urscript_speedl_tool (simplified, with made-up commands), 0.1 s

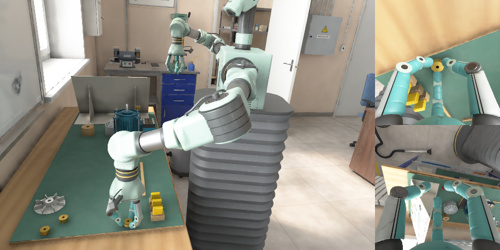R -52 260 1522, 0 100 0, -12 0 -99, 31, tips 0 -23 147, 20 12 146, -20 12 147. L -140 546 617, 0 100 0, -94 0 -33, 19, tips 0 18 146, 16 -9 146, -15 -9 146. Base. Camera 576, 2 36 93, 100 -6 0

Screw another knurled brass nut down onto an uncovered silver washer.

right: speedl(in_tool([0.000, 0.000, 0.000, 0.00, 0.00, 0.00]), a=5)
right: rq_move(199)
right: set_thumb([0.000, 0.000, 0.000])
right: set_index([0.000, 0.000, 0.000])
right: set_middle([0.000, 0.000, 0.000])
left: speedl(in_tool([0.000, 0.000, 0.000, 0.00, 0.00, 0.00]), a=5)
left: rq_move(247)
left: set_thumb([0.000, 0.000, 0.000])
left: set_index([-0.017, 0.004, -0.005])
left: set_middle([0.000, 0.000, 0.000])
set_base([0.000, 0.000, 0.00])
